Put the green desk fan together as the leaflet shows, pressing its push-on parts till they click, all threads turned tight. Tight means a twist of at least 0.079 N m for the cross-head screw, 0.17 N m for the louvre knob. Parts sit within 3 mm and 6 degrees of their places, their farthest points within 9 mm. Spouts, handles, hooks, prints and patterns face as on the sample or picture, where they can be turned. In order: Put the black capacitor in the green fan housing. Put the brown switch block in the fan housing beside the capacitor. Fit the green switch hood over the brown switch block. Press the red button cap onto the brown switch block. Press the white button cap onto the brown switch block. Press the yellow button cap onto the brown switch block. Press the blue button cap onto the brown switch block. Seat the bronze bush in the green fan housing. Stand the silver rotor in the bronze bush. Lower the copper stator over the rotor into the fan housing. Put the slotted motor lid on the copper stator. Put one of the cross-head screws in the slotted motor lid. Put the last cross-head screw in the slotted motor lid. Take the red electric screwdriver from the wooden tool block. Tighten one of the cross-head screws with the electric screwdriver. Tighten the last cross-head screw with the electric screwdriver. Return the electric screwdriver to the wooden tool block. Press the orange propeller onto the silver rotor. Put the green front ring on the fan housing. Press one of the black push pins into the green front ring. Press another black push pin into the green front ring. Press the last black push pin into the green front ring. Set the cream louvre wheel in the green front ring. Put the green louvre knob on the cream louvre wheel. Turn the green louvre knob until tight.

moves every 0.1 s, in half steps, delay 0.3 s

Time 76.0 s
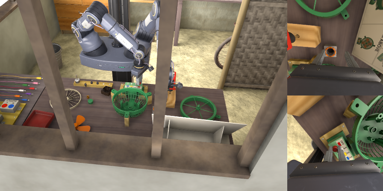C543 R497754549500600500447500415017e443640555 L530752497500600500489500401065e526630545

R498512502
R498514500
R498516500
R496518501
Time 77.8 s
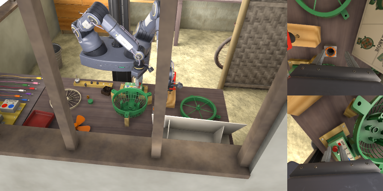C543 R497756549500600500447500415027e444640555 L530752497500600500489500401065e526630545

R498460502
R491450496500502500500
R476448485500504498514
R454456467499506496500
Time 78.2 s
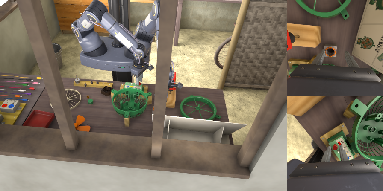C543 R497752549500600499447499415027e442639555 L530752497500600500489500401065e526630545

R432470449499508496500
R417484438497510497500
R413496437497510497500
R413502435497512497500
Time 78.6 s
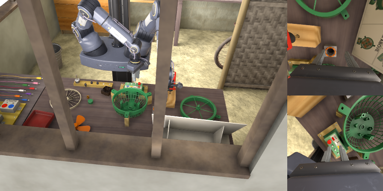C543 R490742544502600499444500417027e433633556 L530751497500600500489500401065e526630545

R410506433495512497500
R413508435495510497500
R410508433495510495500
R410508433495512495500
